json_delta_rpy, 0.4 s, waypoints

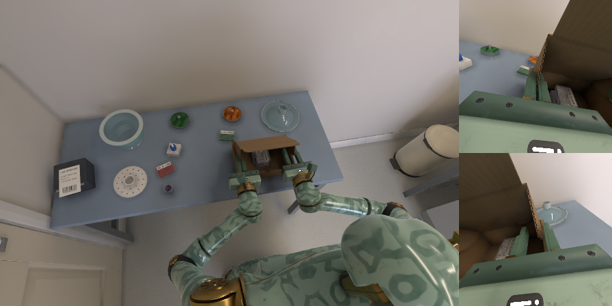R 530 -105 108, 99 1 -15, 1 -100 0, 30. L 531 95 111, 99 -3 -15, -3 -100 0, 2. Base. Camera 148 210 945, 44 -9 -89, -18 -98 1

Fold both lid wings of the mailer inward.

{"right": {"position": {"x": -57.0, "y": -7.6, "z": 11.8}, "rotation": {"roll": -5.9, "pitch": 13.0, "yaw": -1.5}}, "left": {"position": {"x": 0.2, "y": 0.2, "z": -0.6}, "rotation": {"roll": -0.1, "pitch": 0.0, "yaw": 0.0}, "grip": 0.00}, "base": {"forward": 0.0, "left": 0.1, "turn_left": 0.0}}
